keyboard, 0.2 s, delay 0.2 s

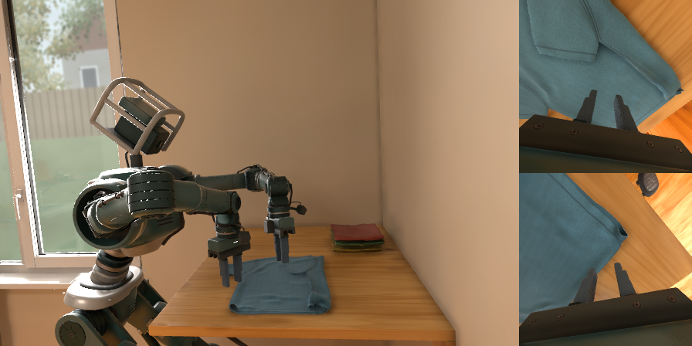R -98 389 999, 0 100 0, -69 0 -72, 32. L 44 372 1104, 1 99 -13, 34 -12 -93, 32. Base. Camera 451, -1 11 99, 100 6 0

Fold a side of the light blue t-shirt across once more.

R> d1 s8 e7 L> a20 w23 i1 q8 j1
